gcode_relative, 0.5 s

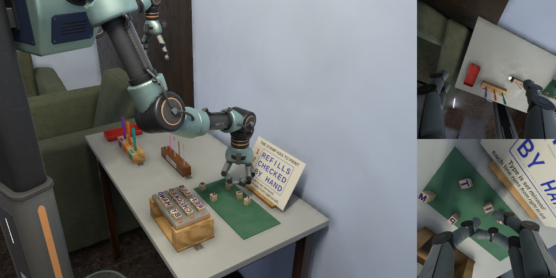R 411 -387 69, 0 1 -100, 48 -88 -1, 5, tips 0 -19 146, 12 18 147, -12 -12 128. L 657 237 375, 0 0 -100, 0 -100 0, 126, tips 0 75 145, 12 -74 147, -12 -74 147. Base. Camera -433 -934 733, 70 56 -44, 62 -78 -1

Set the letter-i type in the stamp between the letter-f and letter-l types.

T1 G91 G1 X5.2 Y-1.9 Z-12.2 A0.0 B-0.1 C-0.4 S5.0
T2 G91 G1 X-0.4 Y0.1 Z0.3
